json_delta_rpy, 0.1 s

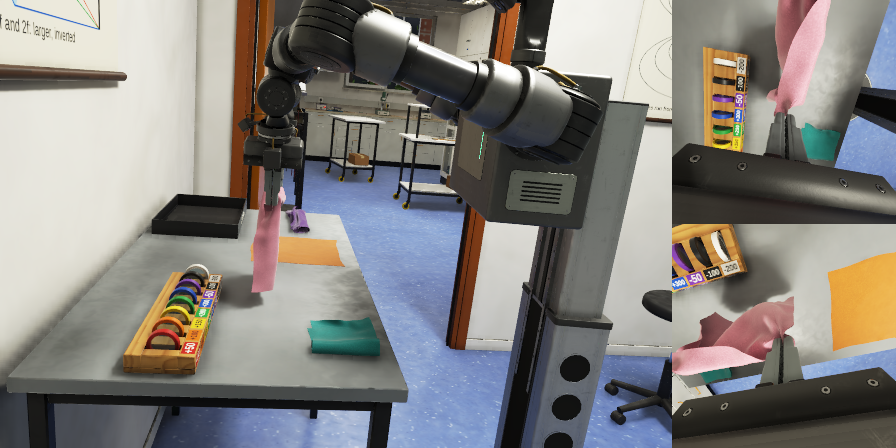R 538 -112 233, -1 0 -100, 9 -100 0, 2. L 531 52 236, 1 -17 -99, -100 -4 0, 2. Base. Camera 406 1113 464, -1 -97 -25, -100 -1 9

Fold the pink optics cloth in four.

{"right": {"position": {"x": 1.8, "y": -2.2, "z": 7.9}, "rotation": {"roll": 0.0, "pitch": 0.1, "yaw": -0.4}, "grip": 0.00}, "left": {"position": {"x": 1.8, "y": -2.5, "z": 7.6}, "rotation": {"roll": 1.4, "pitch": -0.1, "yaw": 0.0}, "grip": 0.00}}
